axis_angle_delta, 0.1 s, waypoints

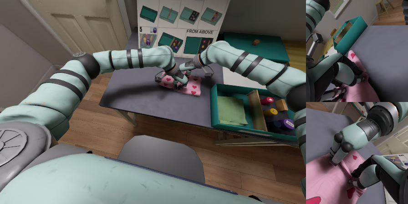R 547 -38 13, 0 2 -100, 7 100 2, 1, tips 13 26 104, 18 39 104, 5 40 105. L 475 -34 13, 0 -1 -100, 7 100 -1, 0, tips 13 -28 104, 18 -40 105, 3 -42 105. Base. Head 13 54. Camera 167 16 488, 38 13 -91, 22 -97 -5

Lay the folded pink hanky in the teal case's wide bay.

right position: 0.0 0.0 0.5; rotation: 0.08 -0.94 -0.33 0.2; gripper: 0.0; thumb: 0.5 3.7 -2.0; index: -0.4 -2.3 -1.5; middle: 0.0 -1.2 -0.7
left position: 0.0 0.2 0.4; rotation: -0.13 0.29 0.95 0.4; gripper: 0.0; thumb: 0.5 -3.6 -2.0; index: -0.3 2.2 -1.3; middle: 0.2 1.2 -0.8
base: 0.0 0.1 0.0
